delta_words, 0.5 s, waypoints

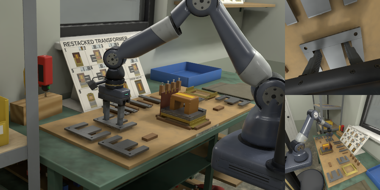R -77 460 1247, 1 100 -1, -76 1 64, 55. Base. Camera 1375, 2 28 96, 100 -6 0

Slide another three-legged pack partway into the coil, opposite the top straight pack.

R right 0 tipaway 0 close 22 B500500500
